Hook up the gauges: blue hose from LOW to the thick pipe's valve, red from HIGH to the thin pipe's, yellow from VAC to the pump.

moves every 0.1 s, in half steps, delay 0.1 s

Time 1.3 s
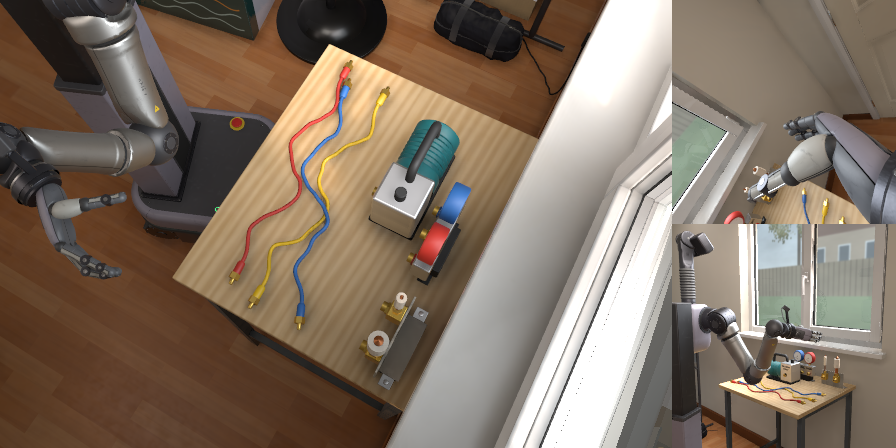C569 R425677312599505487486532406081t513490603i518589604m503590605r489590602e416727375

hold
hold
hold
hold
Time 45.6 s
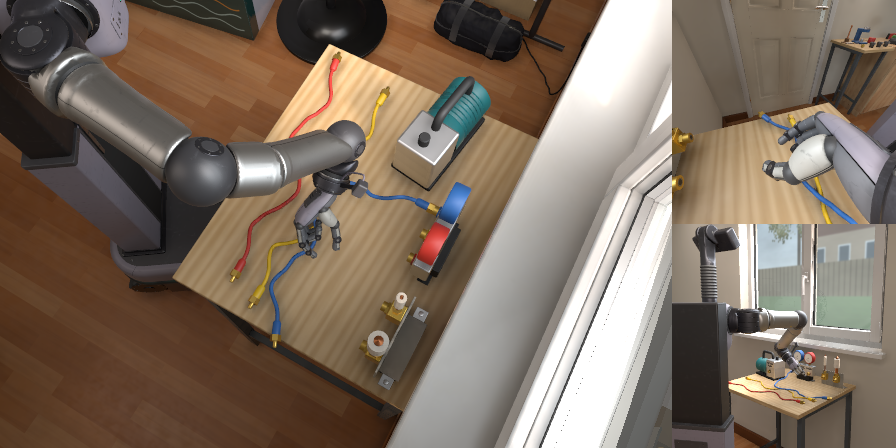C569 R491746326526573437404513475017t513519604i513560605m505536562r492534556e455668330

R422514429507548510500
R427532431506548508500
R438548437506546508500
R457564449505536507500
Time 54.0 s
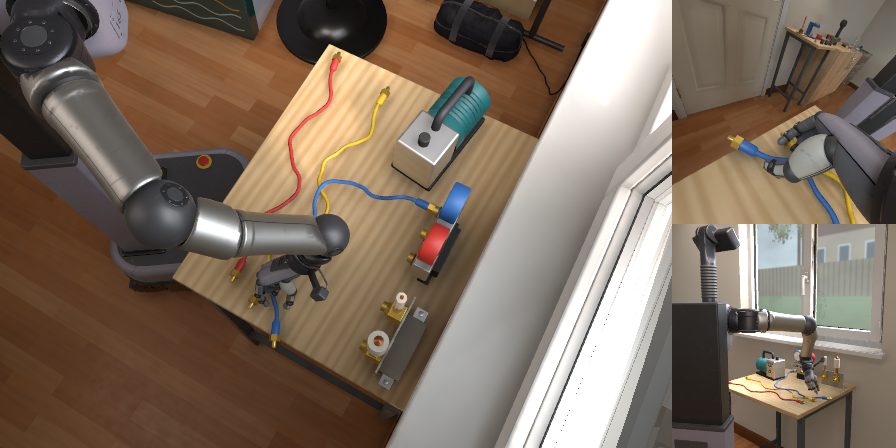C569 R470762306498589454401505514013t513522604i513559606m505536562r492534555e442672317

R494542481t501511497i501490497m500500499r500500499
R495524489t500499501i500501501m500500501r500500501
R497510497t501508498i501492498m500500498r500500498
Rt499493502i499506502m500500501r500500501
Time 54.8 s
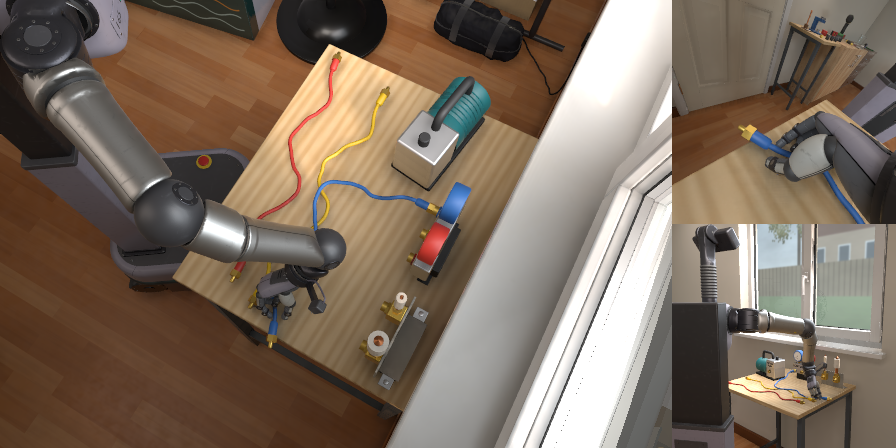C569 R469769302499589454401506513008t512525604i513553605m506536562r492534556e443676319

Ri498506501
Rt500502500i499503501
R496502500t500506500i500496500
R493504499t500506500
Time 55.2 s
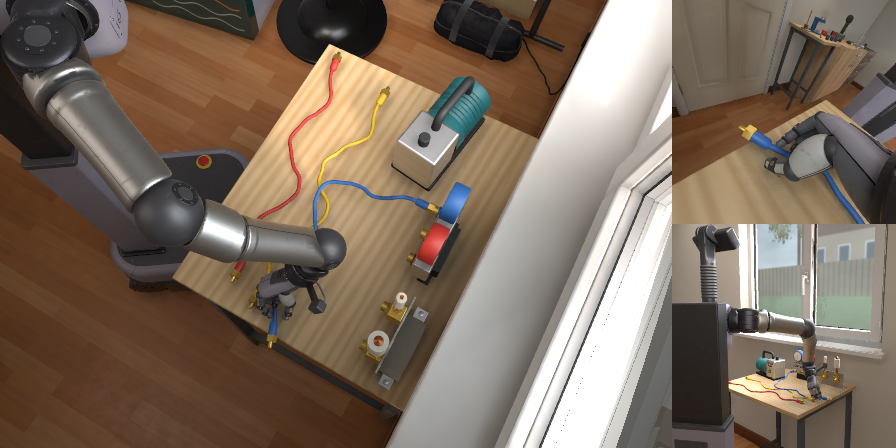C569 R469769302499589454401506513008t513524605i513553605m506536562r492534556e443676319

Rt500506500i500495500
Rt500505500i501495500
Rt500505500i501495500
Rt500506500i501494500
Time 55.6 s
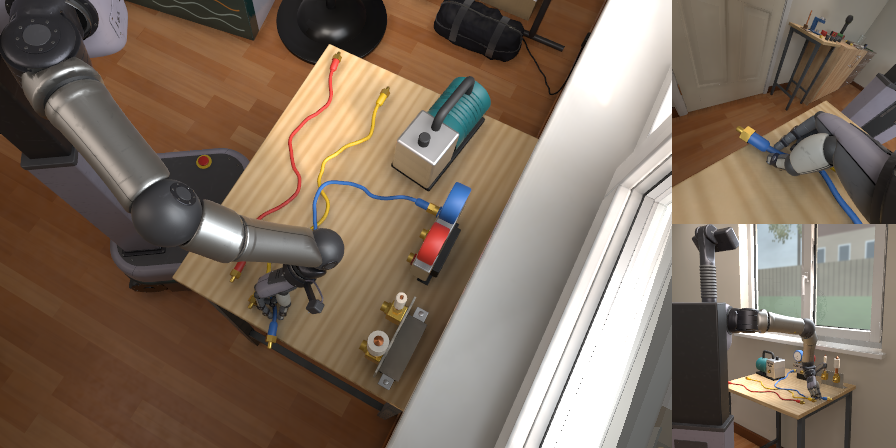C569 R468769302499589454401506513001t513529605i513548606m506536562r492534556e443676319

Rt500508499i501494499
Rt499507499
Rt501516495i502486495m500500499r500500499
Rt502525490i504476490m500500497r500500497
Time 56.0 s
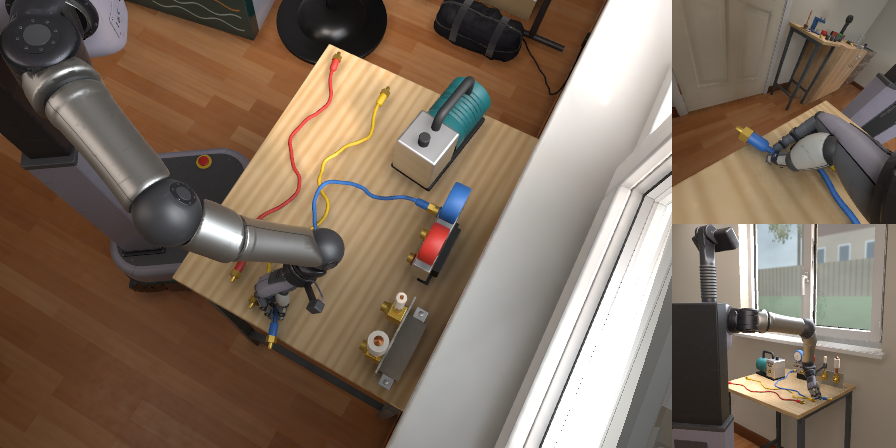C569 R468769302499589454401506513000t513530606i514547607m506536562r492534556e443676319

R499506498t503532485i506470485
Rm500500497
Rt503533485i506471485m500500497r500500498
Rr500500498
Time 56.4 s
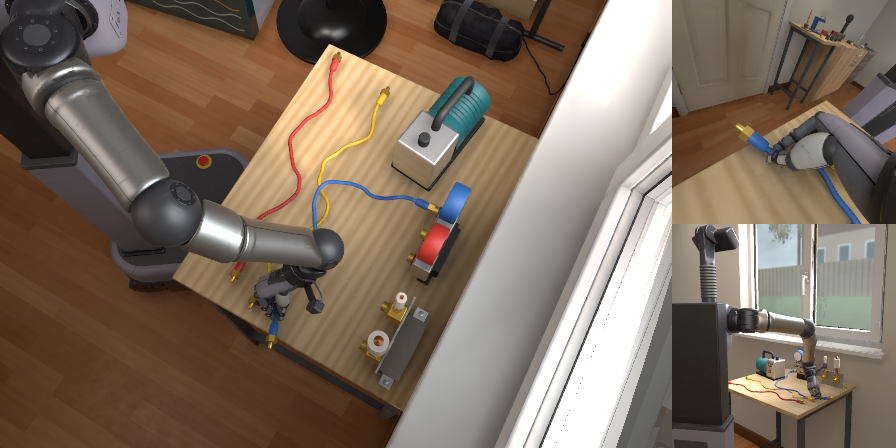C569 R468769302499589454401506513000t513530606i513546606m506536559r492534553e443676319

Rm500500497r500500498
R499502498501498502500r500500498
R500484500499486503500m500500497r500500498
R500466500498472501500r500500498
R503454503496460500500m500500498r500501498
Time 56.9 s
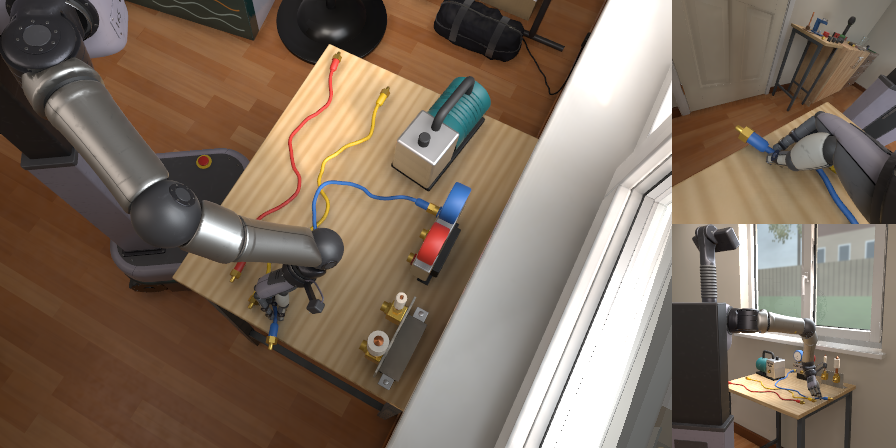C569 R468768302500589454401505509000t513530606i513546606m506537555r492534550e443676318

R505452502496456500500t502526490i504477490m500501498
R512458502496454500500t501519494i503484494r500501498
R519464498496452500500t501522492i503481492r500501499e475484482
R524472496496452500500t501525491i503478491e479488485
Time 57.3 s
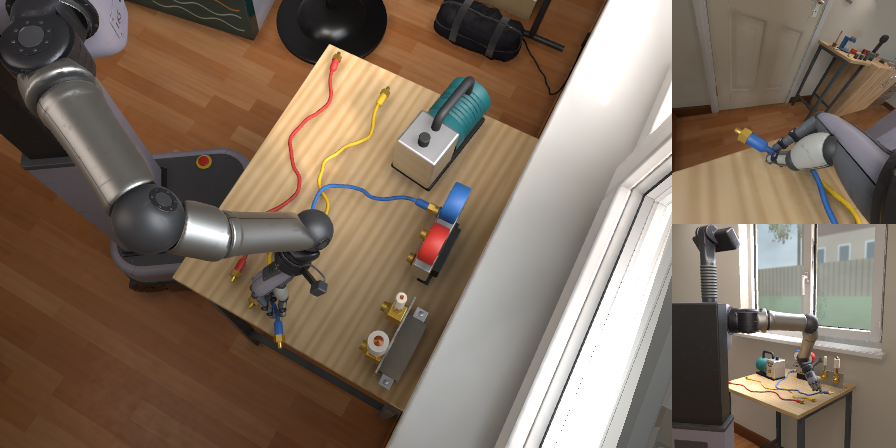C569 R469761302511588454401506487000t514530606i514546606m506537553r492535548e439670315

R530476494496452500500t500527489i502475489r500501499
R534482492495452498500t501529487i503473487
R535486491497452497500t502532485i505472485
R535492491497452497500t503534485i506471485
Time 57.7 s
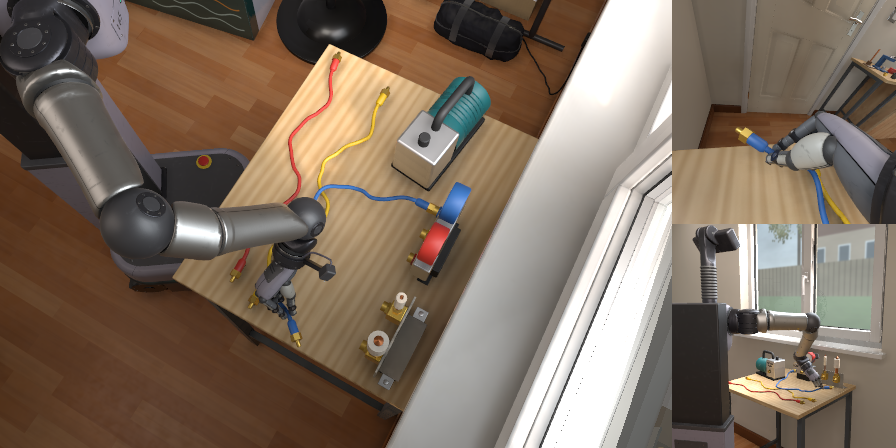C569 R475757301524587457408505461000t513529606i514546606m506538553r492536547e436669313

R537492491497452497500
R537496491497452497500t503533485
R537496491497452497500t502526490i505476490
R537498489497454497500t501519494i503483494
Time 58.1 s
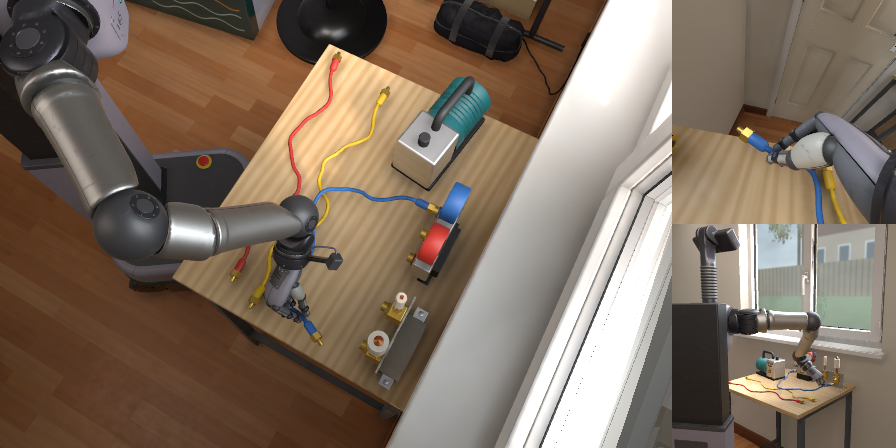C569 R481756299536586463422506437000t513530606i513547606m506538553r492536546e434668312

R536502487497454497500
R537506484497458497500t501520493
R534508483498464496500
R525506487498476496500
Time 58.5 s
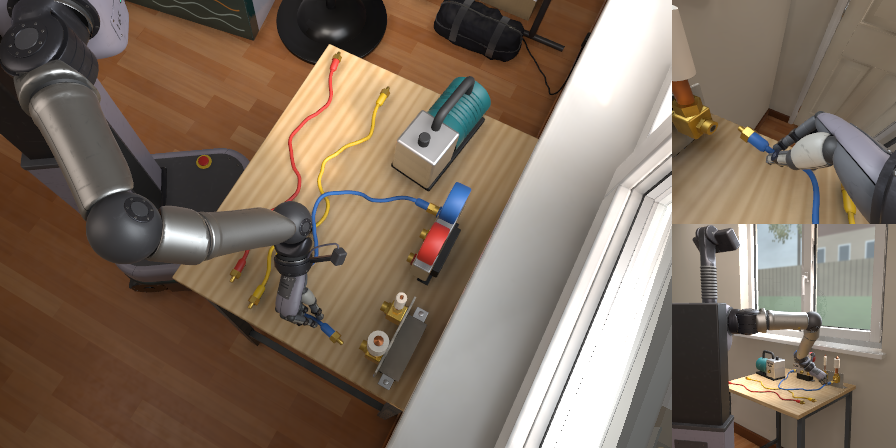C569 R489757297547584474444505417000t513530606i513546606m506538553r492536546e433667311

hold
hold
hold
hold
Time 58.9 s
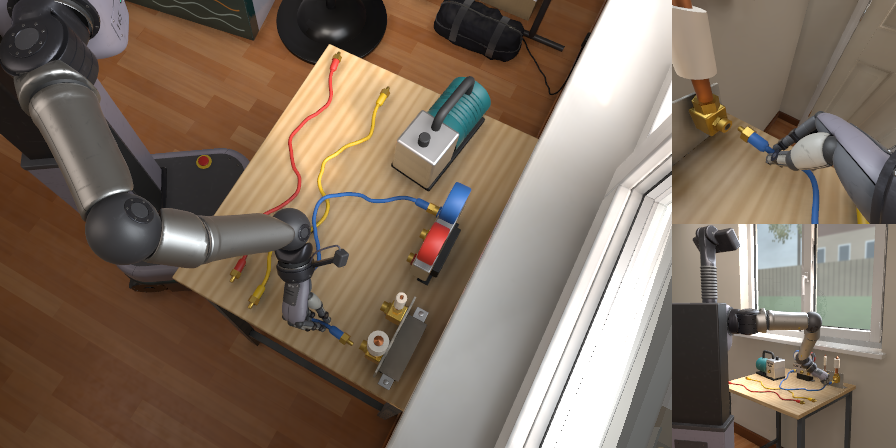C569 R491758296549584477450505413000t513529606i514546606m506538553r492536546e432667311

hold
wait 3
R509498505
R517496508
R520496507
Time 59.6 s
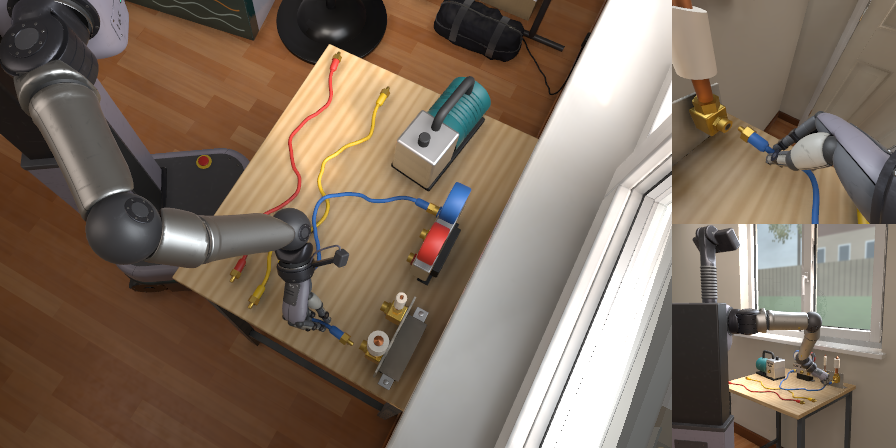C569 R492758296550584477450506413000t513529606i514546606m506538553r492536546e432667311

R517498504
R512498497
R509498496
R509498496
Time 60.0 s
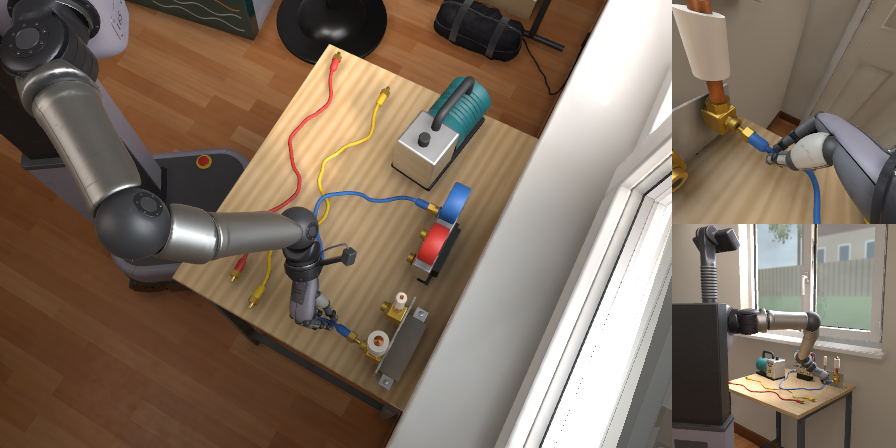C569 R495758296549584477450506413000t513529606i514546606m506538553r492536546e435667312

R507498497499500498500
R505496496494500492500
R499496494490502482500
R498496490485502476500t501523492i503481493
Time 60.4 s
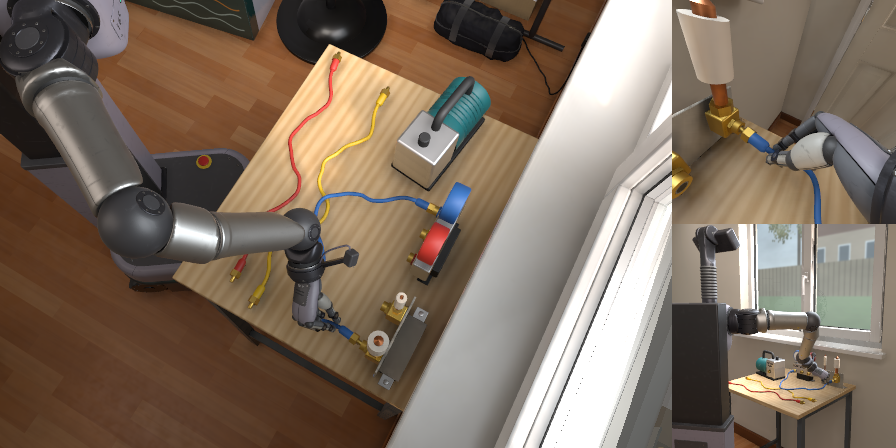C569 R496758295550583476450506413000t513529606i513546606m506538553r492536546e436668313

R497496488484502472500t502525490i504478491
R502498488483502470500t502528489i504476489
R505500491484502472500t502530487i504474487
R507500497489502479500t502533485i505472485
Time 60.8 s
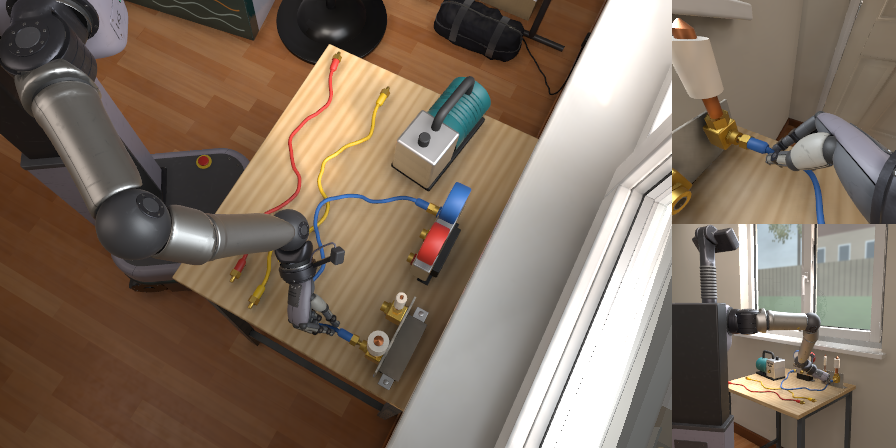C569 R495757294562572468450505414000t513529606i514546606m506538553r492536546e435669312

R508500499493500488500t503533484i506470484
R508498499
Rt503533485
hold
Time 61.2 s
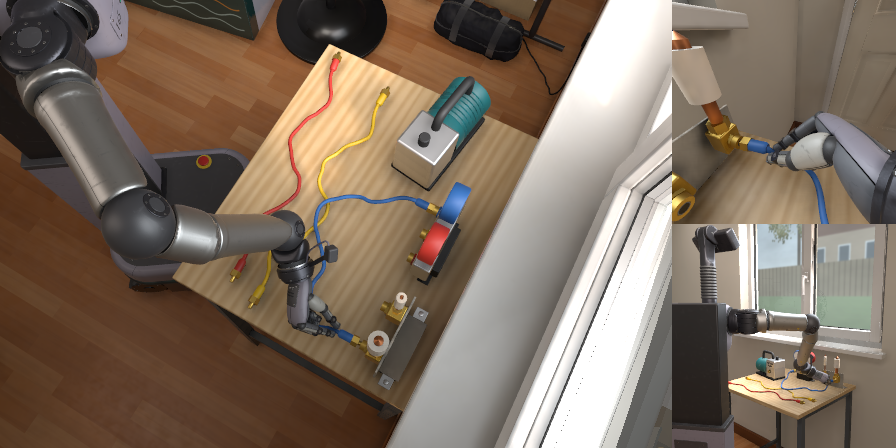C569 R495757293567566466450506414000t513530606i513546606m506538553r492536546e436670313

hold
R514500498t505542476i509461475r500500501
R521502498t506545472i510459471
R524504496t506546471i510458470
R528502495
R529502492
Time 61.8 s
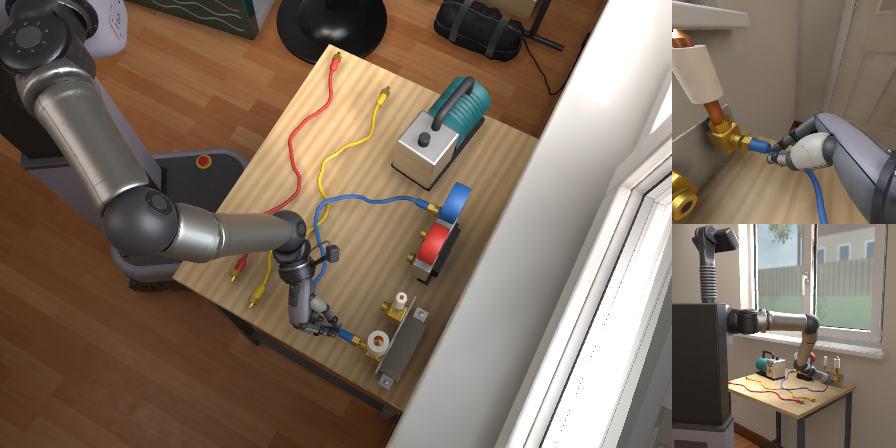C569 R496757293567566466450505413000t513530606i513546606m506538553r492536547e437670314

R529500492
hold
hold
hold
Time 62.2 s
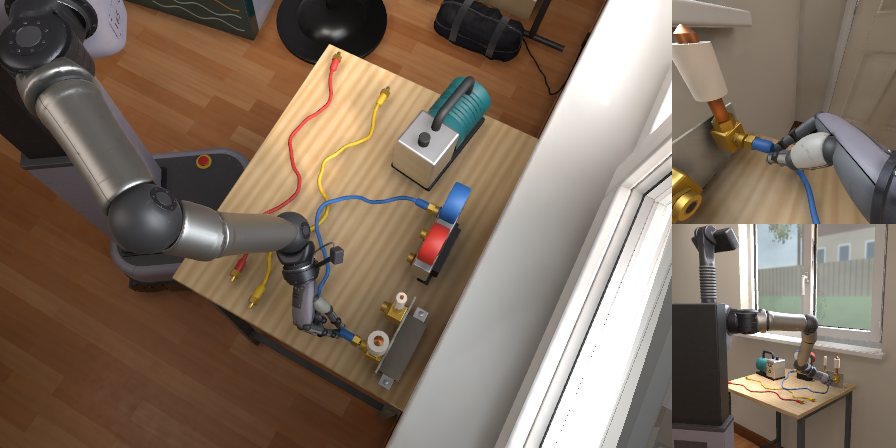C569 R497758293567566466450505414000t513530606i513546606m506538553r492536547e438671315

hold
hold
R524500494
R527502493
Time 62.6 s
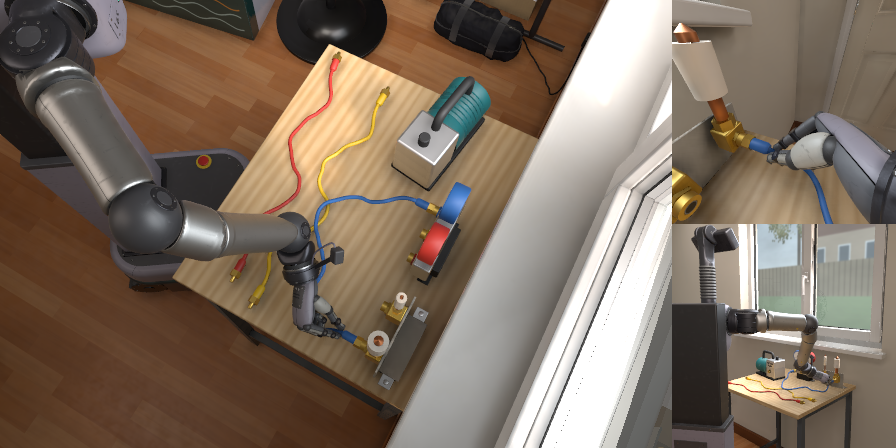C569 R497758293566566466450505414000t513531606i513547606m506538553r492536547e438671315

R531504491
R531502491
hold
hold
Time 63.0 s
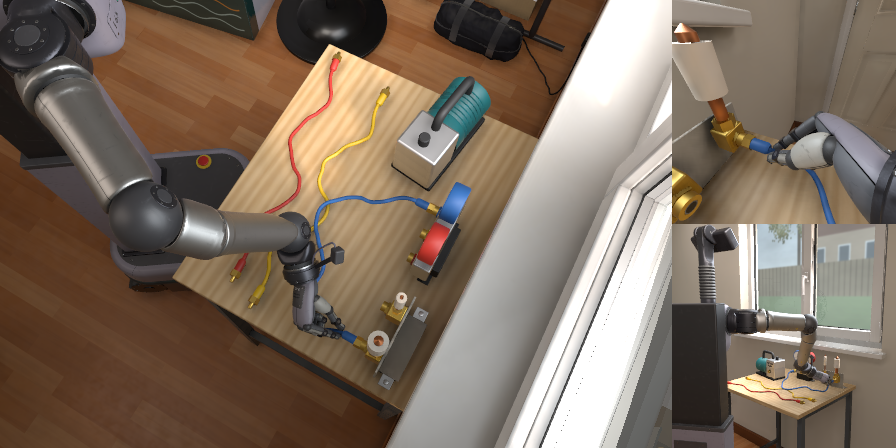C569 R498758293566566466450505414000t513531606i513547607m506538553r492536547e439671315

R521502493t506543474i510458472
R512500497t505540477i509461475r500500499
R504500500t504538479i508463478
R499500503t504536481i508465480
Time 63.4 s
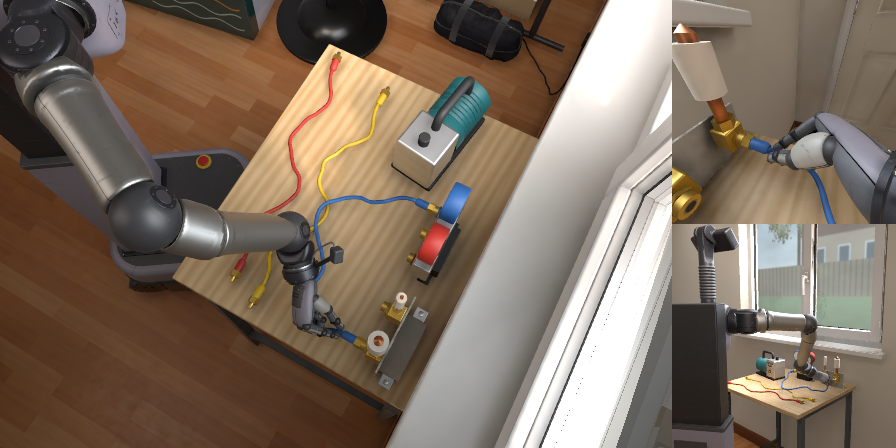C569 R497758293566566466450505414000t513531606i513547607m506538553r492536547e439671315

R497500503499500498500t504535482i507466481
R497500503t504534483i507467482
hold
R499498503t503533484i506468483
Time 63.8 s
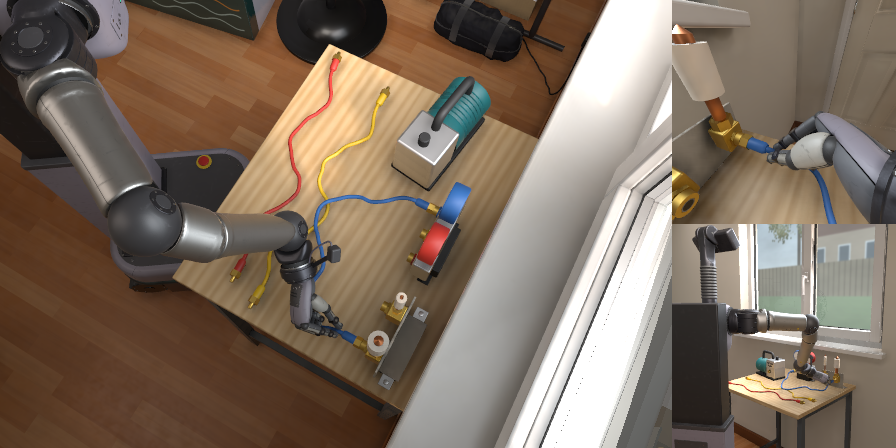C569 R496758293567566465450505414000t513531606i513547607m506538553r492536546e438671314

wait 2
Rt502526490i505475489
Rt501519493i503482493
Rt501516494i503485494r500500501
Rt500505497i501495498m500499504r500499504
R499500503t500493498i500508499m500500505r500498507
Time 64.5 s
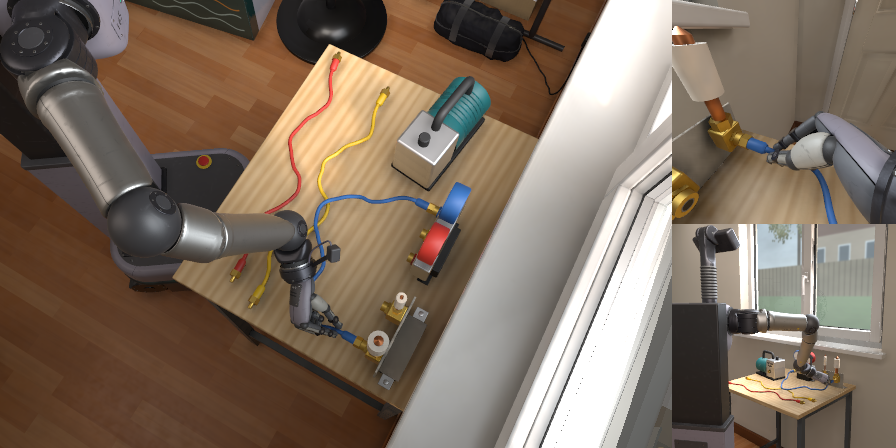C569 R496758293567566465450505414000t513531606i513547607m506538553r492536546e437671314

Rt499488499i498512499m500498507r500499506
Rt499487499i498514499m500499506r500499505
Rt499492500i499508500m500500504
Rt500497500m500500502
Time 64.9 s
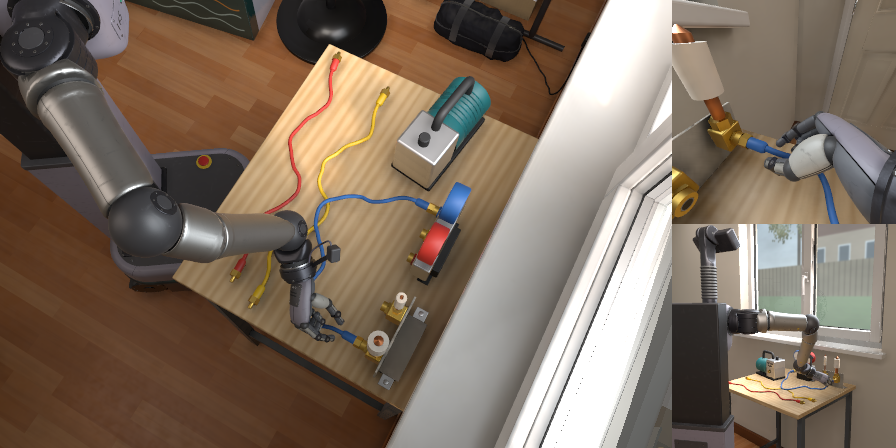C569 R496758294567566465450505414013t513521605i513558606m506536560r492534554e438671314

Rm500501501r500500501
R493482505500504500500t500501500i500499500
R484454513501514502500
R472436525502524504500
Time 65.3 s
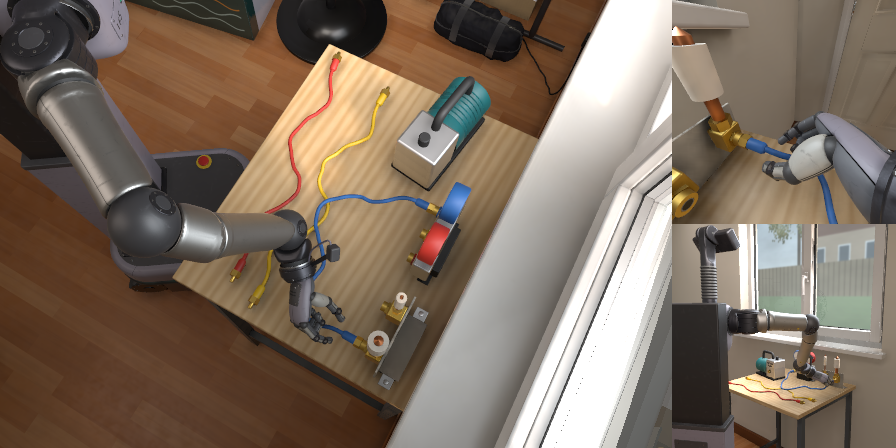C569 R496758294567566465450505414018t513518605i513561606m506536562r492534555e437670314

R466436536504534505500
R459448546505542507500
R457462553505544507500
R457474557505546507500
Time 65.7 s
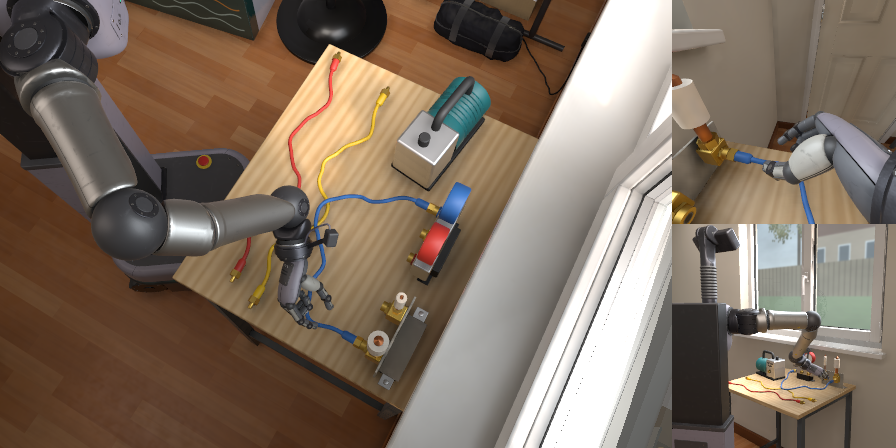C569 R490747299557568454433506426017t513519605i513560606m506537562r492534555e434667312

R456484560505546507500e522504517
R456492560507546506500
R454498561507546506500
R454500561509546505500
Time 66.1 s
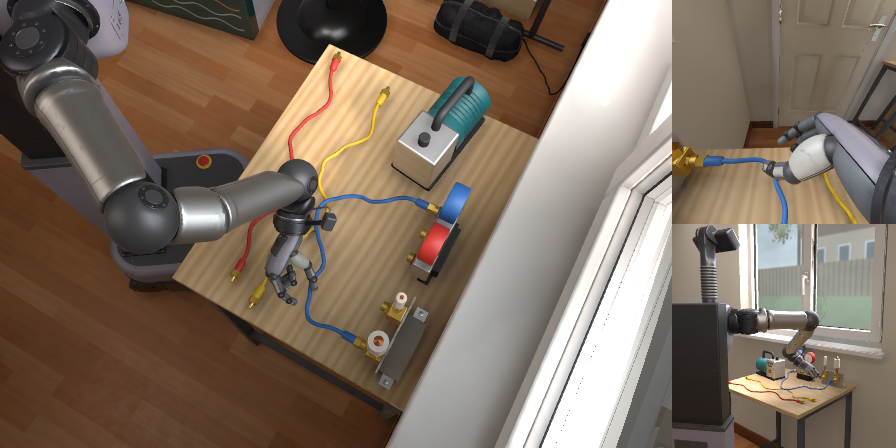C569 R482745308541572444416506446017t513519605i513560606m506537562r492534555e438667314

R454500561509546505500
R456500560508546503500
R456502560508546503500
R456502560508546503500
